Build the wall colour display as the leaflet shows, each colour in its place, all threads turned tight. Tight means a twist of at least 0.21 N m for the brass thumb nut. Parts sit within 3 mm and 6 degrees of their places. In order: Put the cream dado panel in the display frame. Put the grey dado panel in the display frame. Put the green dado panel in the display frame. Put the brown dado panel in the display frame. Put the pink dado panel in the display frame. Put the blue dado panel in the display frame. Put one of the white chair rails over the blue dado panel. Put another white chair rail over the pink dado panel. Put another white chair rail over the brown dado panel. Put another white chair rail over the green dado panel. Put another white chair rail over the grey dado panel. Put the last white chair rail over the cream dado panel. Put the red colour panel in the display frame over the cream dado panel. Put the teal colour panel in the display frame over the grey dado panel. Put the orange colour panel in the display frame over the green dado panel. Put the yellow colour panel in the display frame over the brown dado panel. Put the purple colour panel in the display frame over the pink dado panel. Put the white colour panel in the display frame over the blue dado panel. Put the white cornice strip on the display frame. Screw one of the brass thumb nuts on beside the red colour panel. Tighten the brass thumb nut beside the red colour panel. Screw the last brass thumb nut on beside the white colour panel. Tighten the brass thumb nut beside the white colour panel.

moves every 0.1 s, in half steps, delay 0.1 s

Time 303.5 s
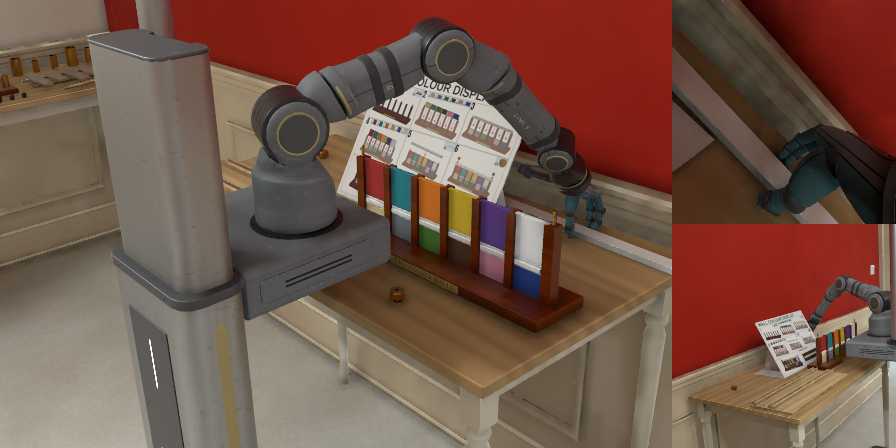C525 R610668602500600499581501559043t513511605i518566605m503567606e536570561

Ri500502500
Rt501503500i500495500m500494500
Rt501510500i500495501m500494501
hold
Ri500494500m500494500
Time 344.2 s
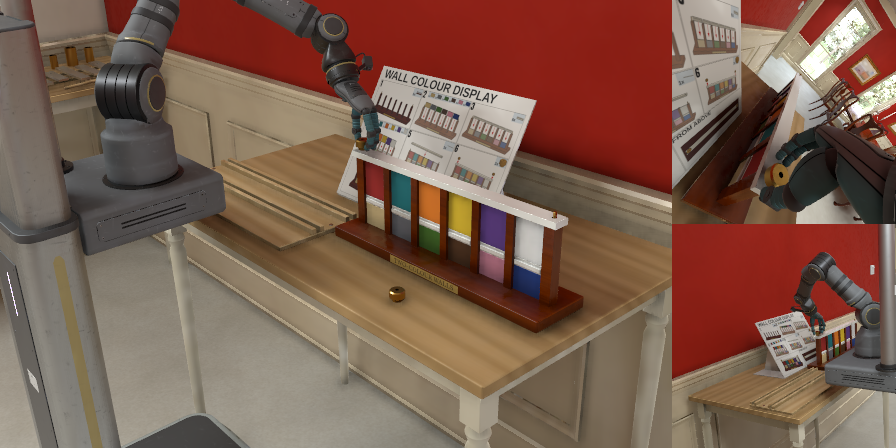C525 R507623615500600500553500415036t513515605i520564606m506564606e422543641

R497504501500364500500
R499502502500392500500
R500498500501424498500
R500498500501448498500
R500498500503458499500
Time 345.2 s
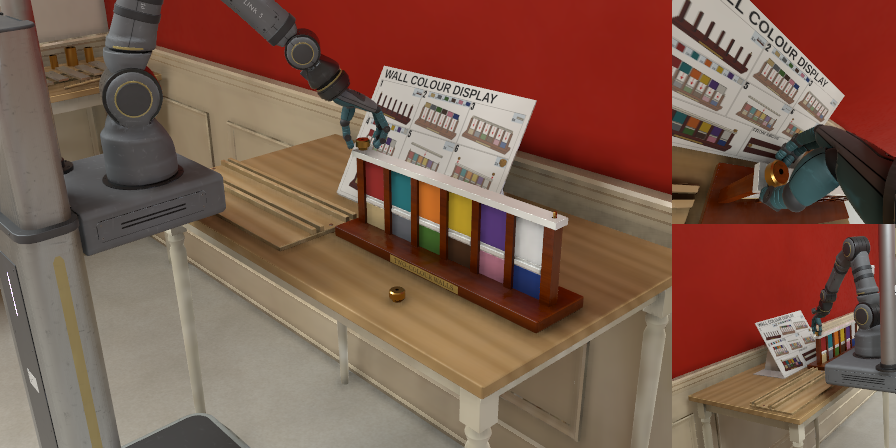C525 R506624615500600500599500512036t513515605i520564606m506564606e420528605

R502498501500450500500e513504466
R504498501500448500500
R503498503501446498500
R504498501502436501500
R502498501502408501500
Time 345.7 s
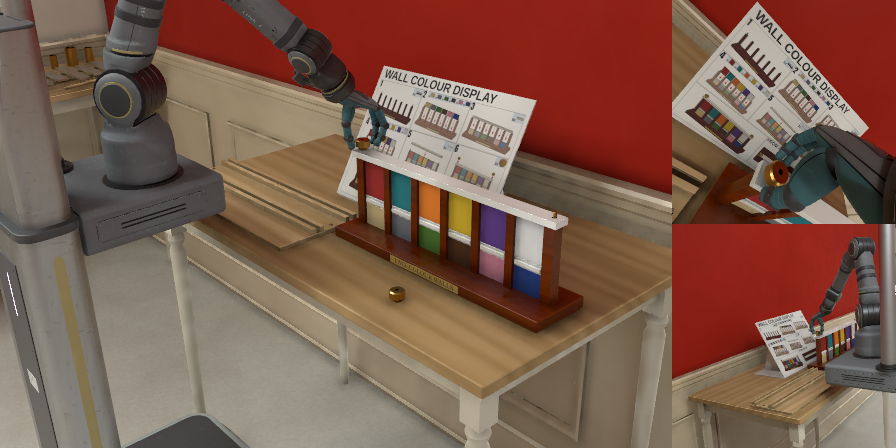C525 R506624616500600499588500548036t513515605i520564606m506564606e423529598

R502500501500382500500
R500500500500366500500
R501502498500360500500
R499502497499358502500
R499502497499358502500
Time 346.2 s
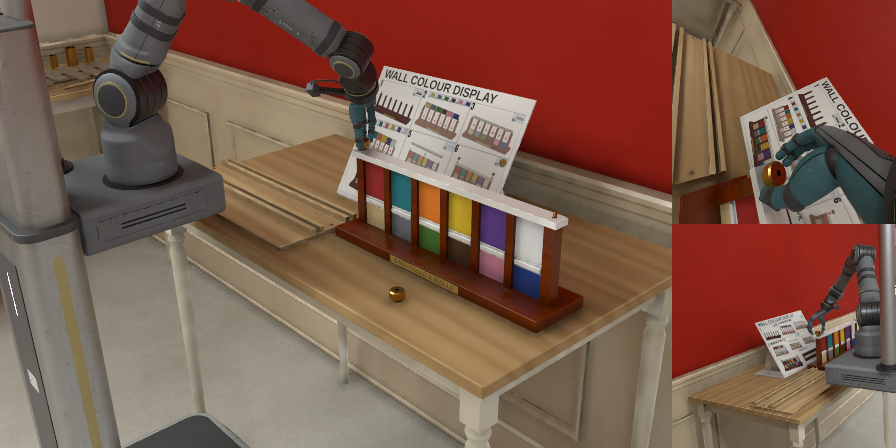C525 R507623616501600500506500600036t513515605i520564606m506564606e440538588

R501502498497358501500
R501502498497360501500
R501502498497360501500
R500502500497376501500
R500502500497420501500
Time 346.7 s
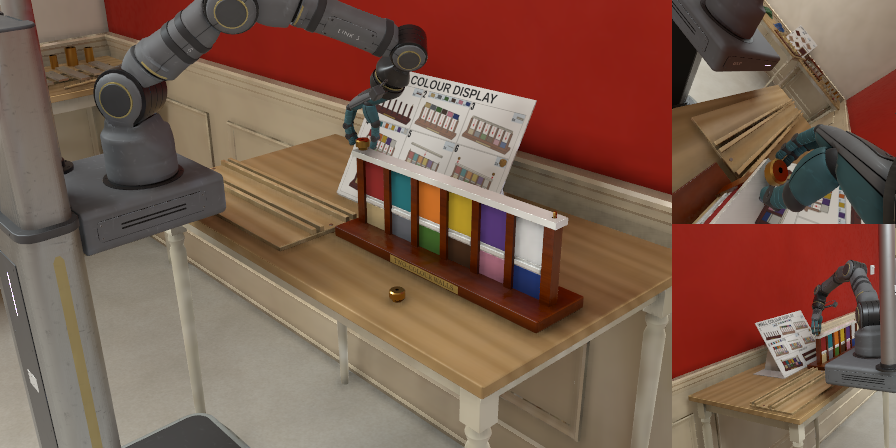C525 R507623615501600501417500556036t513515605i520564606m506564606e456554591

hold
hold
hold
hold
Rt499505500i500494500m500495500
R501500503500504500500t499506500m500494500
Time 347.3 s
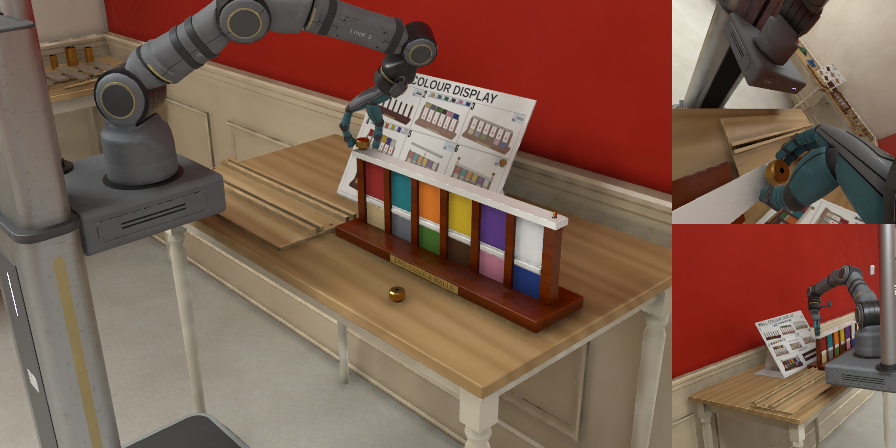C525 R507624615500600500409500542036t513515605i520564606m506564606e458556593

R501500503500508500500i500493500
R502498501500512500500t500505500i500493500m500494500
R500498500500520500500t500505500i500498500m500494500
R500500500500534500500t500505500i500498499m500494500
R500500500500566500500t500501499i500495498m500498499
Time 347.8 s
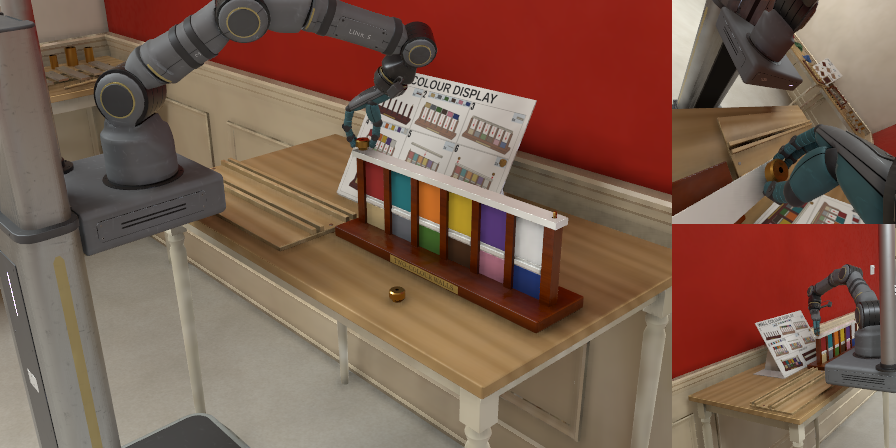C525 R506624616500600500413500550022t512522605i520557606m506556606e457555592

R502500501500598500500t501505498i500492498m499497498
R501498498500620500500t502510497i499491498m499495497
R501498498500628500500t503513496i498491498m499494497
R501498498500630500500t503513497m500495498
R500498500500630500500m500496499
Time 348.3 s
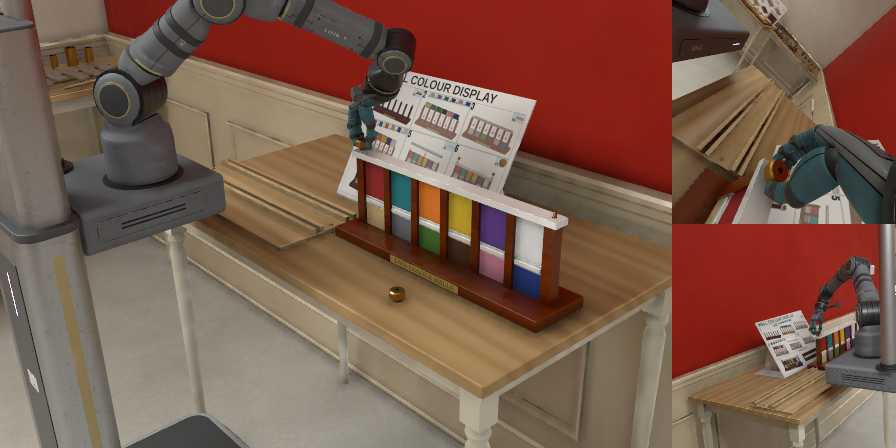C525 R507624616500600499463501593020t512523604i521555606m505554605e448546588

R500498500501630498500
R500498500501630498500
R500498500501628498500
R500500500500626500500
R500498500500608500500
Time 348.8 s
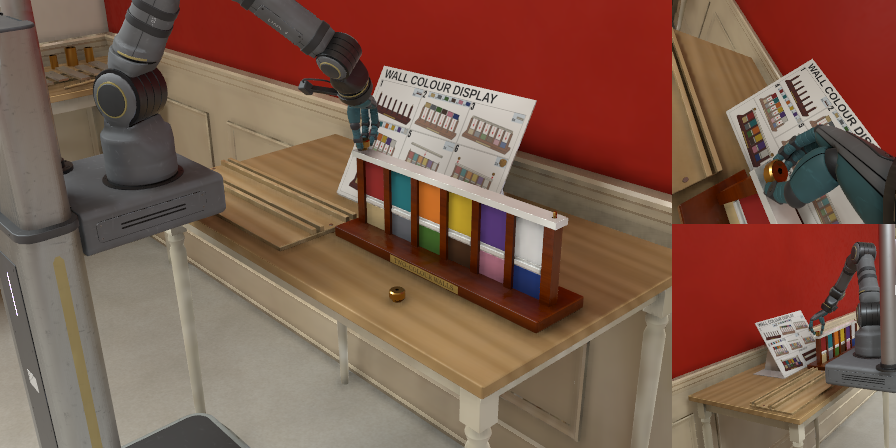C525 R507624615500600499564500577019t512522604i520555606m505553605e427531594

R499500502500586500500
R501500503498570499500
R501500503498564499500
R501500503498558499500
R501500503501554498500
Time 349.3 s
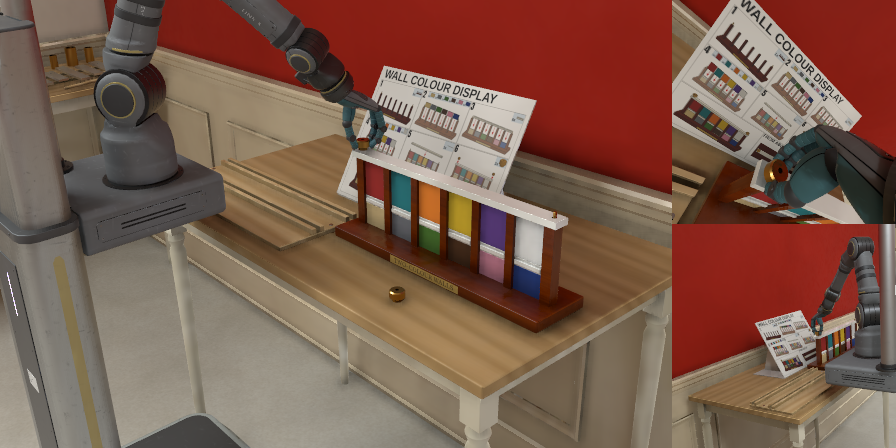C525 R506624615499600499596501529019t512522604i520555606m505554605e421528601

R501500503501550498500
R503500503500548500500e493502551
R503500503498550499500
R504500501497566501500
R504498501496586500500e498522592
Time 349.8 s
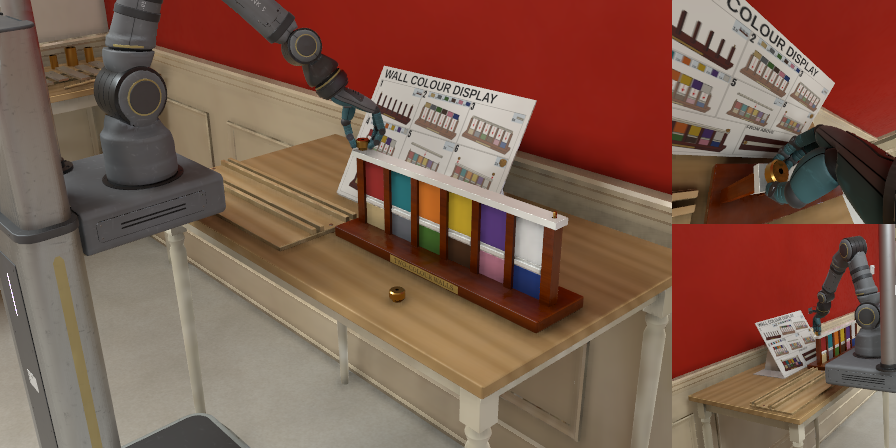C525 R506624615500600501599501490019t511523604i520555606m505554605e419528611

R506498502496606499500
R506498502494620498500t505513497
R506498502496626499500
R506498502496628499500
R506500502498630499500
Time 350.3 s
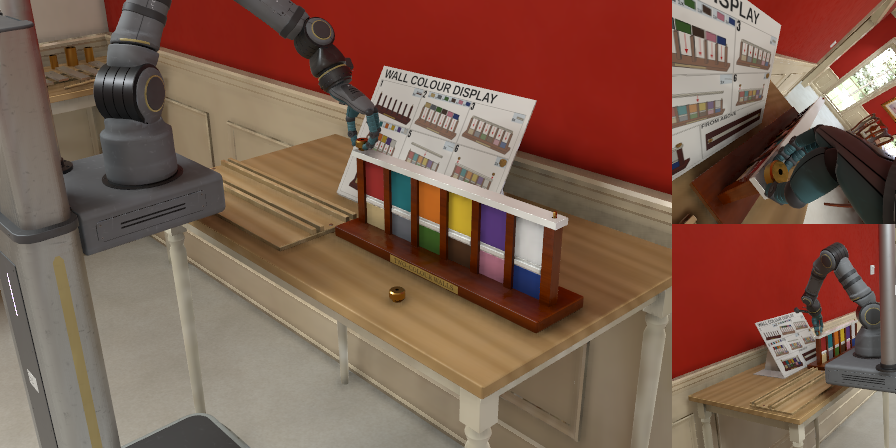C525 R506624615500600500556500417019t510522605i520554606m505554605e423538635

R506500502497630501500
R504500501499630502500t507514496m500497499
R504500501499628502500
R504500501500628500500
R506500500500628500500
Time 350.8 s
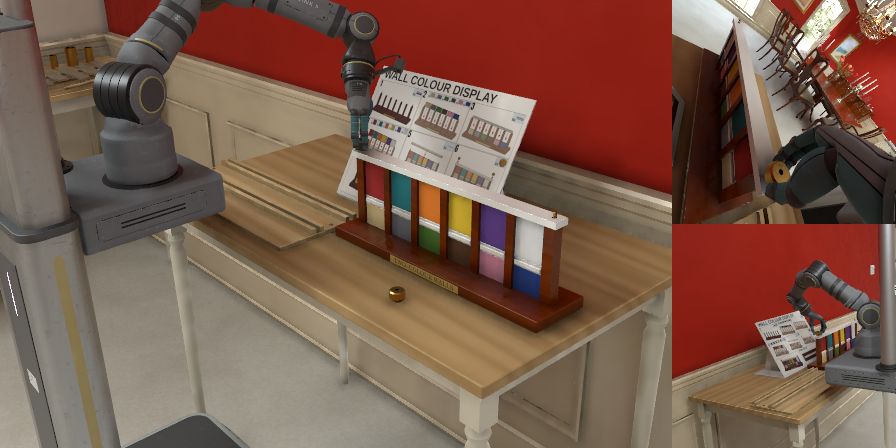C525 R506624616501600500472500404019t510522604i520554606m505554605e436552642

R504500500502628501500
R505500498501630503500
R505500498501624503500
R503500497501614503500
R501500496502600501500i499489497m500495498e527520470
